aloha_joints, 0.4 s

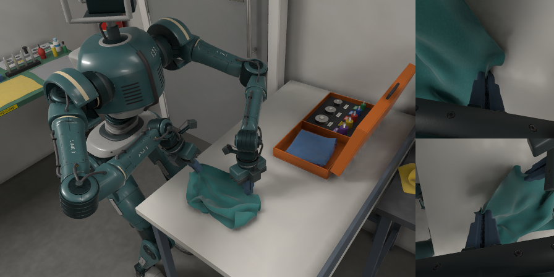R joints 73 38 -95 136 51 -70 12, 322 -29 92, 25 36 -90, 97 -4 26, 3. L joints 73 16 -93 81 75 -80 -134, 476 35 14, 0 0 -100, 35 94 0, 3. Torso joints 373. Base. Camera 912 -644 879, -51 59 -62, 80 60 -9
[1.280, 0.283, -1.628, 1.409, 1.315, -1.393, -2.343, 0.03, 1.277, 0.660, -1.661, 2.366, 0.885, -1.226, 0.202, 0.02, 0.373, 0.000, 0.000, 0.000]

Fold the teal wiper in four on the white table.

[1.291, 0.312, -1.602, 1.428, 1.346, -1.431, -2.256, 0.05, 1.305, 0.667, -1.636, 2.356, 0.938, -1.226, 0.177, 0.05, 0.373, 0.000, 0.000, 0.000]
